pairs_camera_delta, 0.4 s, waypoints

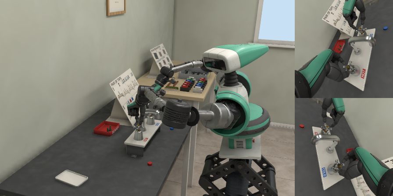R 21 54 1804, -2 94 33, -89 13 -43, 14, tips 15 27 124, 16 65 126, 7 45 63, -10 42 56, -22 42 51. L -44 118 1611, -2 94 33, 45 30 -84, 14, tips 16 -27 124, 15 -66 126, 7 -45 63, -10 -43 56, -22 -42 51. Base. Camera 812, 2 -94 -33

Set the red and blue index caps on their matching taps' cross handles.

R: position x=+45 y=-13 z=+23 rotation rx=+0.0 ry=+0.1 rz=-0.1 grip=+6 thumb thumb_x=+0 thumb_y=-5 thumb_z=+0 index index_x=-1 index_y=+6 index_z=+0 middle middle_x=-1 middle_y=-2 middle_z=+10 ring ring_x=+0 ring_y=-1 ring_z=+8 little little_x=+1 little_y=-2 little_z=+7 | L: position x=+21 y=+9 z=-47 rotation rx=-0.1 ry=+0.1 rz=+0.0 grip=+6 thumb thumb_x=+0 thumb_y=+5 thumb_z=+0 index index_x=+0 index_y=-7 index_z=-1 middle middle_x=+0 middle_y=+2 middle_z=+9 ring ring_x=+0 ring_y=+2 ring_z=+7 little little_x=+0 little_y=+2 little_z=+6 | base forward=+0 left=+0 turn_left=+0.0
